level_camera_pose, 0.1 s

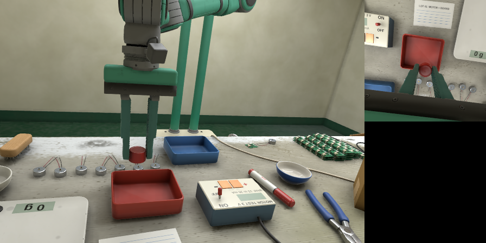R -63 235 457, 3 100 -7, -96 1 -27, 34. Camera 1074, 4 33 94, 99 -11 0
R484559364503600493404501473034

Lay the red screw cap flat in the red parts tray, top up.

R489562359502600492404500474029
